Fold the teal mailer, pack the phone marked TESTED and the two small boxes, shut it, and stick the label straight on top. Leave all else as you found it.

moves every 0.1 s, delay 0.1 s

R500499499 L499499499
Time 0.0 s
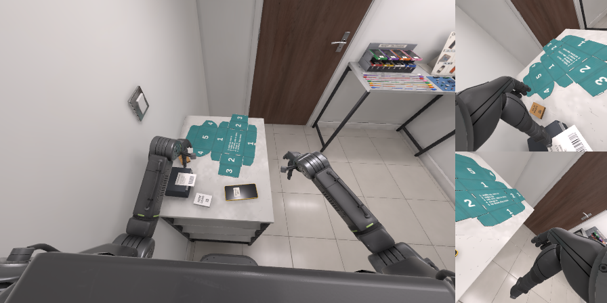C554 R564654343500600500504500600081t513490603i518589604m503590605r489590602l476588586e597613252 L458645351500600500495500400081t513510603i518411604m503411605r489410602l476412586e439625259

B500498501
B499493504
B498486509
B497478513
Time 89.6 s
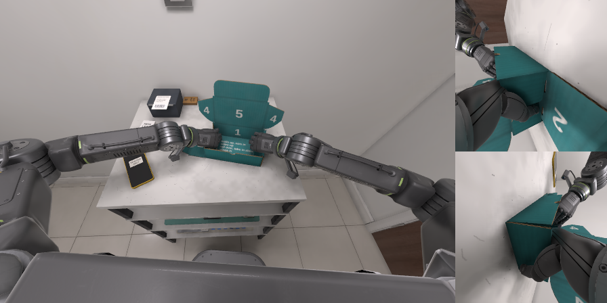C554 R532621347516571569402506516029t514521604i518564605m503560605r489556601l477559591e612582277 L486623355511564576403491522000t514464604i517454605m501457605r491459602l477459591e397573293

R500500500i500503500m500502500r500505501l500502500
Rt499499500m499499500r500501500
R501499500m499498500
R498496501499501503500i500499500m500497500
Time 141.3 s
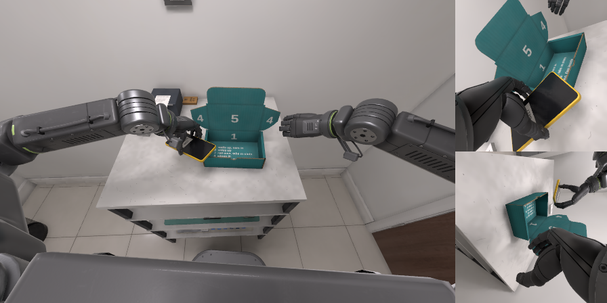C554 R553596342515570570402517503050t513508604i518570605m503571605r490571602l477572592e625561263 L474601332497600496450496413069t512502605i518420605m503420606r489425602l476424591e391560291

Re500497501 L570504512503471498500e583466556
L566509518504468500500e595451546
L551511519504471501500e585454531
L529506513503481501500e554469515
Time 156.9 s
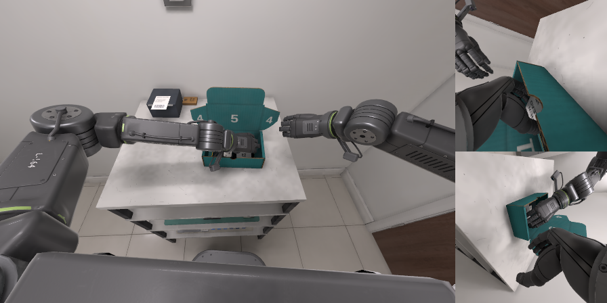C554 R553596342514570570402517503050t513508604i518570605m503571605r490571602l477572592e625560263 L515621341504587550400504501048t513492605i518431606m503431605r490436602l477434592e418565310

hold
Lt500497500i500502500m500501500
Lt500501500i500501500m500501500
L499499499i500499500m500499500r500499500l500499500
Lt500501500i500498500m500498500r500498500l500498500
Lt500502500i500497500m500497500r500497500l500497500
Lt500503500i500497500m500497500r500496500l500496500
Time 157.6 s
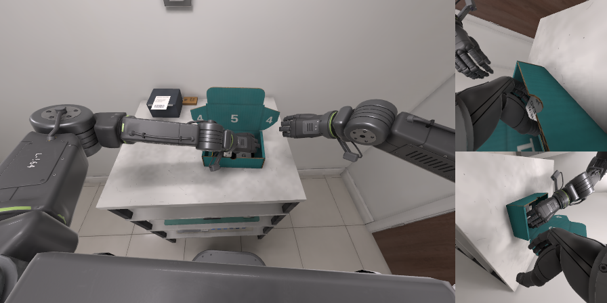C554 R553596342514570570402517503050t513508604i518570605m503571605r490571602l477572592e625560263 L515621341504587550400504501051t513494605i518430606m503430605r490435602l477434592e418565310

Lt500508500i500491500m500491500r500487500l500488498
Lt500512499i500486499m500486500r500481500l500484496
Lt500513498i500485498m500485500r500481500l500484494
Lm500488499
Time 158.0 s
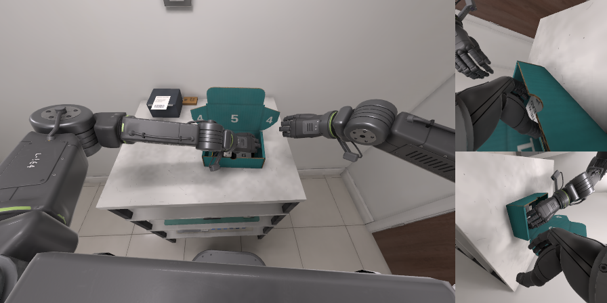C554 R553596342514570570402517503050t513508604i518570605m503571605r490571602l477572592e625560263 L515621341504587550400504501068t513501605i518420606m503421606r490422602l476421590e418565310

Lt500505499r500494500
Lm500495499r500498500
Lm500496500
hold
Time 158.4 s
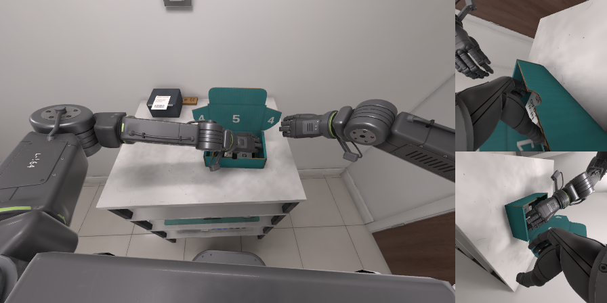C554 R553596342514570570402517503050t513508604i518570605m503571605r490571602l477572592e625560263 L514621341504587550400504501081t513511603i518411604m503410605r490410602l476412586e418565310

hold
hold
Lm500499499
Lm500500499
hold
hold
hold
hold
Lm501500500
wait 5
Lm499500500
hold
hold
hold
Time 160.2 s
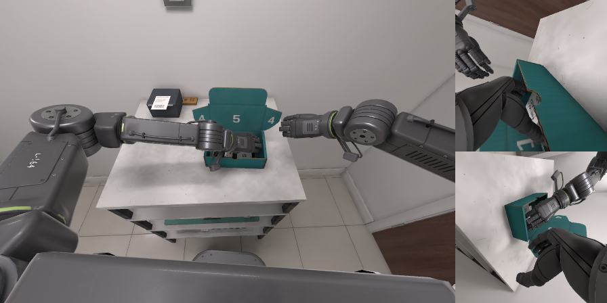C554 R553596342514570570402517503050t513508604i518570605m503571605r490571602l477572592e625560263 L515621341504587550400504501081t513511603i518411604m503410605r490410602l476412586e418565310

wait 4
L499494499500499500500
L499483499
L497469499499497499500e497478502
L493457499499496499500e491472500
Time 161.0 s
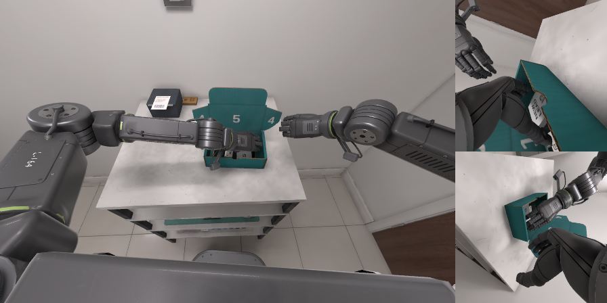C554 R553596342514570570402517503050t513508604i518570605m503571605r490571602l477572592e625560263 L514618341503587550400504500081t513511603i518411604m503410605r490410602l476412586e418564310

L476455497495492496500e476473491
L452461495490489492500e452479475
L431472494486485489500e435486459
L419482494485482488500e429492446
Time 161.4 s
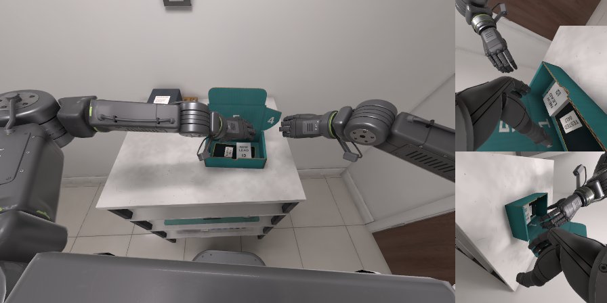C554 R553596342514570570401517503050t513508604i518570605m503571605r490571602l477572592e625560263 L504604340504590544401510489081t513511603i518411604m503410605r490410602l476412586e410555307

L415491496486480489500e435493440
L415497499487479490500
L417502507486476492500
L419506517484473493500
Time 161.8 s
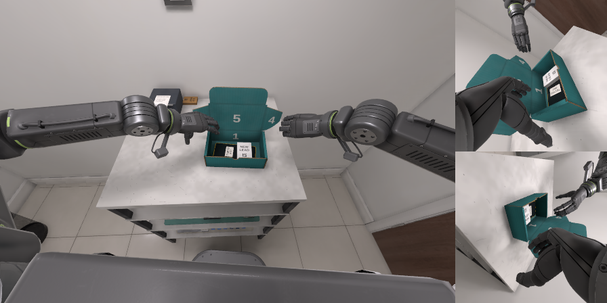C554 R553596342514570570402517503050t513508604i518570605m503571605r490571602l477572592e626560263 L477600338508595530408519465081t513511603i518411604m503410605r490410602l476412586e388552287

L432509535481470495500
L453511555478469497500
L477511572478470499500e529495546
L498510582480471501500
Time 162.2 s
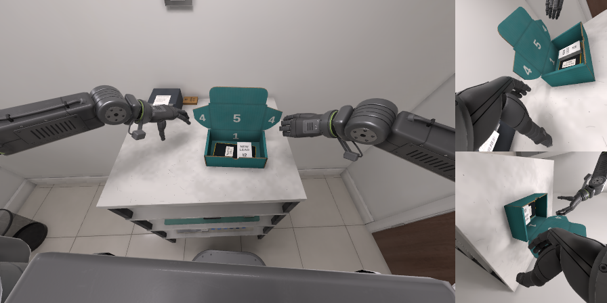C554 R554595342515570570402517503050t513508604i518570605m503571605r490571602l477572592e626560264 L455603351507599510427512432081t513511603i518411604m503410605r490410602l476412586e382552278

L509507585486473502500
L512505584492475504500
L511505583500476506500e565502551
L508507582507476507500e569503546
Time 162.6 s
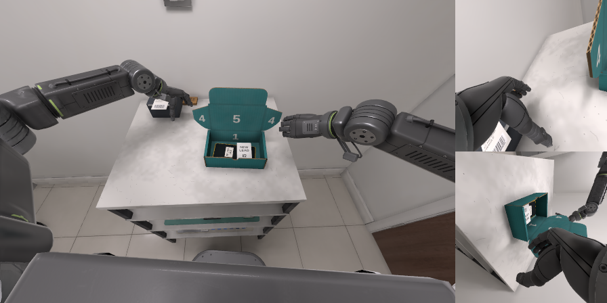C554 R553596342515570570402517503050t513508604i518570605m503571605r490571602l477572592e625560263 L456607379504600495452497413081t513511603i518411604m503410605r490410602l476412586e398552298

L504514569510480507500
L500521546508487505500
L498526524
L497527509503498501500
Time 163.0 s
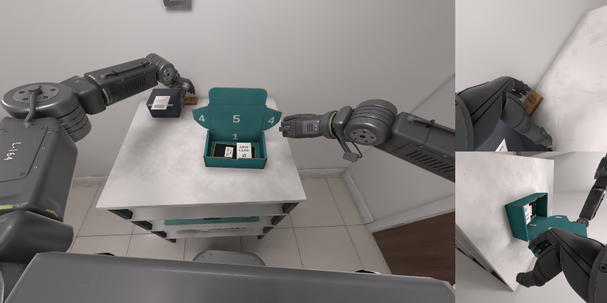C554 R553596341515570570402517503050t513508604i518570605m503571605r490571602l477572592e625560263 L457612401498600502471501404081t513511603i518411604m503410605r490410602l476412586e417554310

L498522502
hold
L500505499
hold
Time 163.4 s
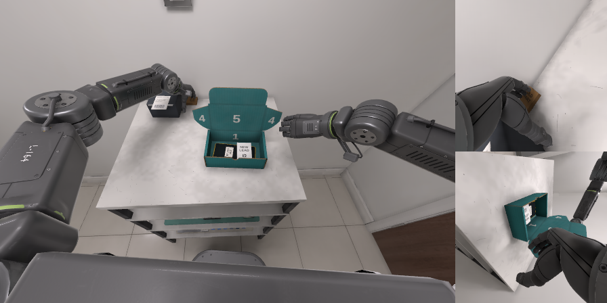C554 R553596341515570570402517503050t513508604i518570605m503571605r490571602l477572592e625560263 L457618402498600504472503404081t513511603i518411604m503410605r490410602l476412586e421559312

hold
hold
hold
hold
L500499498
hold
L500499498
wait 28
L500502499
L500508498
